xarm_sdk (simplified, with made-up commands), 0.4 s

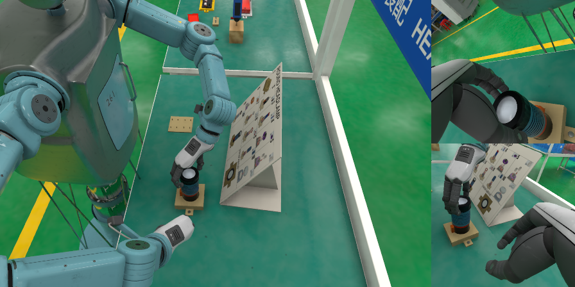R 301 -308 183, -27 40 -88, 83 56 0, 12, tips 16 28 124, 15 66 125, 6 43 74. L 323 -103 130, 0 1 -100, 69 73 1, 63, tips 15 -7 125, 24 -86 126, 6 -85 126. Base. Camera 414 -670 904, -2 67 -75, 100 4 1
right.set_servo_cartesian([301.3, -307.7, 182.6, 179.9, -28.7, 124.3])
right.set_gripper_position(107)
right.move_thumb(15.6, 27.6, 124.3)
right.move_index(15.0, 65.9, 125.3)
right.move_middle(6.2, 43.5, 74.1)
left.set_servo_cartesian([322.9, -102.6, 130.5, 179.3, -0.3, 136.5])
left.set_gripper_position(557)
left.move_thumb(15.0, -7.5, 124.7)
left.move_index(24.1, -85.7, 125.7)
left.move_middle(6.3, -85.1, 125.6)
base.move(0.0, 0.0, 0.0)

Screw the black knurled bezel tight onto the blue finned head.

right.set_servo_cartesian([301.1, -307.7, 182.6, 179.9, -28.6, 124.3])
right.set_gripper_position(103)
right.move_thumb(15.8, 27.6, 123.9)
right.move_index(14.7, 65.7, 125.2)
right.move_middle(6.6, 44.0, 74.3)
left.set_servo_cartesian([321.3, -101.3, 130.2, 179.5, -0.6, 182.0])
left.move_thumb(14.8, -7.7, 124.7)
left.move_index(24.0, -85.1, 125.7)
left.move_middle(6.3, -84.7, 125.6)
